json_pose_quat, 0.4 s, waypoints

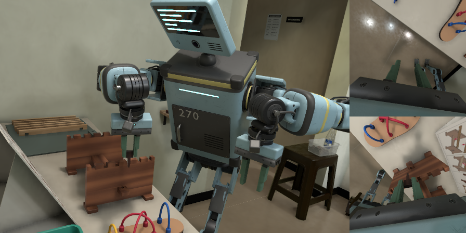R 556 -37 195, -16 -10 -98, 68 -73 -4, 21. L 483 315 181, 0 -1 -100, -20 -98 1, 39. Base. Camera 1231 426 546, -87 -42 -27, -46 88 10
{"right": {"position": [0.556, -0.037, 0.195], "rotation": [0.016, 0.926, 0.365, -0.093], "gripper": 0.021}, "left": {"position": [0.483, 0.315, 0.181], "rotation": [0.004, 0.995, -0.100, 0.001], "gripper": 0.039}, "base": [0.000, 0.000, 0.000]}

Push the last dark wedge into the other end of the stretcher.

{"right": {"position": [0.555, -0.042, 0.130], "rotation": [0.052, 0.866, 0.484, -0.118], "gripper": 0.000}, "left": {"position": [0.483, 0.314, 0.181]}}
